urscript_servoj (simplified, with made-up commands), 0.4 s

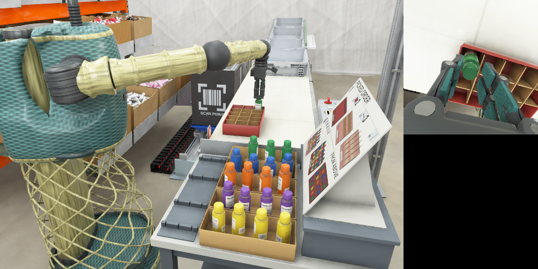R joints 97 -12 78 53 -77 -83 79, 818 329 137, 0 1 -100, -27 -96 -1, 36. Torso joints 568. Base. Camera 522 -1269 631, -1 91 -41, 100 0 -2
servoj([1.6883, -0.2014, 1.3676, 0.9244, -1.3382, -1.4567, 1.3725])
rq_move(174)
set_torso([0.568])
set_base([0.000, 0.000, 0.0000])

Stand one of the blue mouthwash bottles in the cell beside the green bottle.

servoj([1.7367, -0.1204, 1.4017, 1.0424, -1.3292, -1.4880, 1.4107])
rq_move(160)
set_base([0.000, 0.000, -0.0002])
